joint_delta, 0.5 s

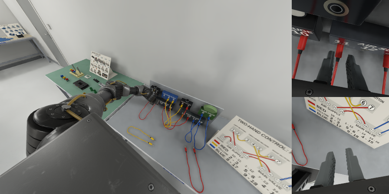R joints 100 60 -101 111 -73 -2 112, 518 -380 342, 22 11 -97, 48 -88 1, 20. L joints 55 39 -82 65 -32 -28 102, 668 375 77, 52 5 -85, 8 -100 0, 22. Torso joints 915. Base. Head 39 46. Camera 114 51 810, 54 44 -72, 63 -78 0

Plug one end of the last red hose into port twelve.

R501500500499499501499500 L467585517802429313648509 T498 B500500500 E499500
